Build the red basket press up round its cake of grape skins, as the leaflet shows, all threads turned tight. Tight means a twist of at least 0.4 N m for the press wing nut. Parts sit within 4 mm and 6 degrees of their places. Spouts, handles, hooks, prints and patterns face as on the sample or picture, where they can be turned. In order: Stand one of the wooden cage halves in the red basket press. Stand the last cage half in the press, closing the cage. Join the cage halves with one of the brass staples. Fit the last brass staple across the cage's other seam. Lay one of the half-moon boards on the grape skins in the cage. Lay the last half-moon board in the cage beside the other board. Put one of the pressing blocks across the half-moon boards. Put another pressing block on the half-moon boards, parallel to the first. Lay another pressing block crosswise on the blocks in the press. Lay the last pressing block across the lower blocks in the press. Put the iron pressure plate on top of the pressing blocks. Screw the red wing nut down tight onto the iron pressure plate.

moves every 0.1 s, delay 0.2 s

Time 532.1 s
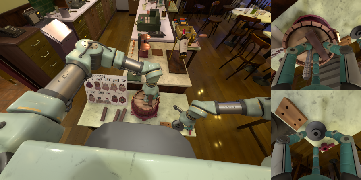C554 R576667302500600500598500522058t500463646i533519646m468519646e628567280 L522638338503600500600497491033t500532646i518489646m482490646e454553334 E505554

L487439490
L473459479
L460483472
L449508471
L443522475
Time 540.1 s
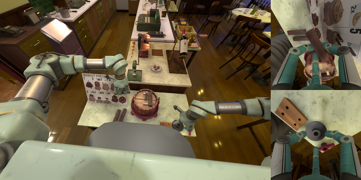C554 R576668302500600500598500522058t500463646i533519646m468519646e629567280 L482633350497600497463502593022t500528648i512493645m488491646e415565329 E505554

L540470504501452502500
L541470497501451502500
L543471486501451502500
L544475476501452502500
L543492469501455502500
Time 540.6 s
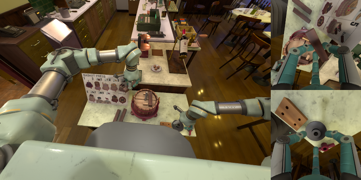C554 R576668302500600500598500522058t500463646i533519646m468519646e629567280 L496623350497600496416499555022t500528648i512493645m488491646e431563333 E505554

L538512467501461502500
L527530474501472501500
L515538484500483500500
L506535492
L501527497
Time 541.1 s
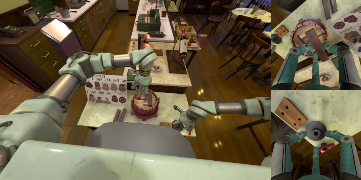C554 R576668302500600500598501522058t500463646i533519646m468519646e628567280 L510627340496600496400496509022t500528648i512493645m488491646e443571332 E505554

L500515498
hold
hold
L499499499
hold
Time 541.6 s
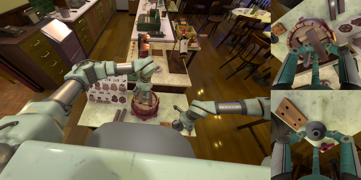C554 R576668302500600500598500522058t500463646i533519646m468519646e629567280 L511635339497600495400497506022t500528648i512493645m488491646e444577331 E505554

hold
hold
hold
L498498499
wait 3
L499499499501499502500
L499500500502498503500
L499500500503498504500
L499501500504498504500
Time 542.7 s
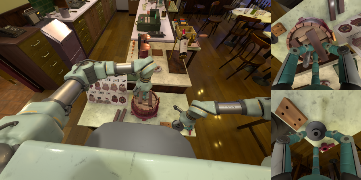C554 R576668302500600500598500522058t500463646i533519646m468519646e629567280 L511635339495600496400495505022t500528648i512493645m488491646e444576331 E505554

L499503499
L499506498
L499509498
L500510499
L501511499
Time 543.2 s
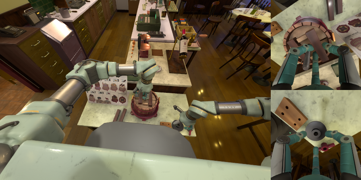C554 R576668302500600500598500522058t500463646i533519646m468519646e629567280 L511637339492600499400492504022t500528648i512493645m488491646e446576331 E505554

L502510499
L501508499
L501505499
hold
hold
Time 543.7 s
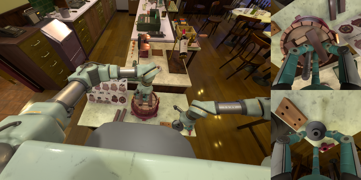C554 R576668302500600500598500522058t500463646i533519646m468519646e628567280 L511641339492600499400492503022t500528648i512493645m488491646e447579330 E505554

hold
hold
Lt500513500i508495500m495497500
Lt500518499i508495499m492495500
Lt500517498i508495498m490494499
Lt500505499i503498501m496498501
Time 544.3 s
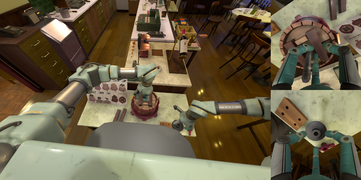C554 R576668302500600500598500522058t500463646i533519646m468519646e628567280 L512642339492600499400492504034t500538648i516490645m485490645e447579330 E505554

Lt500493500i499501502m501502501
Lt500490500i497502502m505505502
L499499499i497502501m506506502
Lt500496500m503502500
Lm500500499
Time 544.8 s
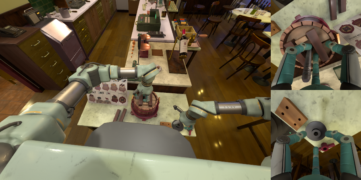C554 R576668302500600500598500522058t500463646i533519646m468519646e628567280 L512641339492600499400492504034t500536646i518490646m484491647e447579330 E505554

hold
hold
L498490499
L495481499
L481473499500502499500t500499500
L464473498500504498500
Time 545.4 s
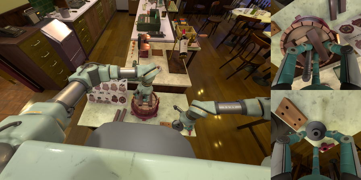C554 R576668302500600500598500522058t500463646i533519646m468519646e628567280 L511639339492600499400492504032t500535647i517490646m484491646e446578330 E505554

L445481498500506498500m499500501
L435492495500507497500
L430500489500508497500
L431504481499508497500
L435505471500508497500
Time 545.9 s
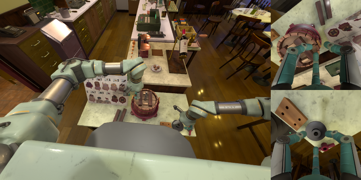C554 R576668302500600500598500522058t500463646i533519646m468519646e629567280 L492633338495600500401495511032t500534647i517490646m483491647e425574329 E505554

L439508464500508498500
L446517460500508498500
L453529461500507498500
L466545469499505498500
L477556479500504499500
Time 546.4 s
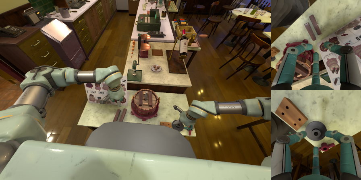C554 R576668302500600500598500522058t500463646i533519646m468519646e629567280 L469639326499600501402499522032t500534647i517490646m483491647e399577318 E505554

L488561489
L494558495500501500500
L498546498
L500533499
L500518498
